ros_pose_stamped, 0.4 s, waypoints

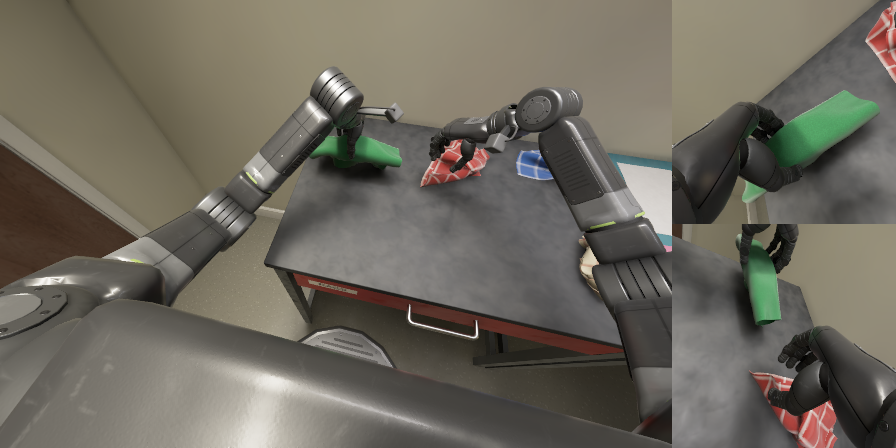R 573 -136 954, 2 3 -100, 57 82 4, 38, tips 15 20 124, 21 73 125, 4 73 125, -12 73 122, -28 75 110. L 572 95 956, 1 0 -100, -100 2 -1, 46, tips 18 -18 125, 20 -79 126, 4 -78 126, -13 -76 121, -28 -72 109. Base. Head 14 58. Camera 69 16 1409, 50 13 -86, 24 -97 0
right_pose: {position: {x: 0.5725, y: -0.1355, z: 0.9542}, orientation: {x: 0.300, y: 0.954, z: 0.018, w: 0.006}}
right_gripper: {position: 0.0375}
right_thumb: {thumb_x: 0.0150, thumb_y: 0.0204, thumb_z: 0.1241}
right_index: {index_x: 0.0208, index_y: 0.0733, index_z: 0.1252}
right_middle: {middle_x: 0.0044, middle_y: 0.0726, middle_z: 0.1250}
right_ring: {ring_x: -0.0125, ring_y: 0.0735, ring_z: 0.1215}
right_little: {little_x: -0.0278, little_y: 0.0753, little_z: 0.1096}
left_pose: {position: {x: 0.5720, y: 0.0948, z: 0.9560}, orientation: {x: -0.700, y: 0.714, z: -0.003, w: 0.001}}
left_gripper: {position: 0.0457}
left_thumb: {thumb_x: 0.0180, thumb_y: -0.0180, thumb_z: 0.1247}
left_index: {index_x: 0.0198, index_y: -0.0792, index_z: 0.1257}
left_middle: {middle_x: 0.0039, middle_y: -0.0781, middle_z: 0.1257}
left_ring: {ring_x: -0.0127, ring_y: -0.0759, ring_z: 0.1212}
left_little: {little_x: -0.0277, little_y: -0.0719, little_z: 0.1093}
base: {forward: 0.0000, left: 0.0000, turn_left: 0.000}
head: {pan: 0.238, tilt: 1.009}

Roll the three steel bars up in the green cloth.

right_pose: {position: {x: 0.5724, y: -0.1355, z: 0.9543}, orientation: {x: 0.300, y: 0.954, z: 0.018, w: 0.006}}
right_gripper: {position: 0.0377}
right_thumb: {thumb_x: 0.0151, thumb_y: 0.0202, thumb_z: 0.1241}
right_middle: {middle_x: 0.0044, middle_y: 0.0727, middle_z: 0.1249}
right_little: {little_x: -0.0278, little_y: 0.0755, little_z: 0.1096}
left_pose: {position: {x: 0.5790, y: 0.0947, z: 0.9528}, orientation: {x: -0.700, y: 0.714, z: -0.004, w: 0.002}}
left_gripper: {position: 0.0308}
left_thumb: {thumb_x: 0.0193, thumb_y: -0.0583, thumb_z: 0.1105}
left_index: {index_x: 0.0199, index_y: -0.0541, index_z: 0.1203}
left_middle: {middle_x: 0.0043, middle_y: -0.0648, middle_z: 0.1225}
left_ring: {ring_x: -0.0124, ring_y: -0.0720, ring_z: 0.1205}
left_little: {little_x: -0.0275, little_y: -0.0725, little_z: 0.1093}
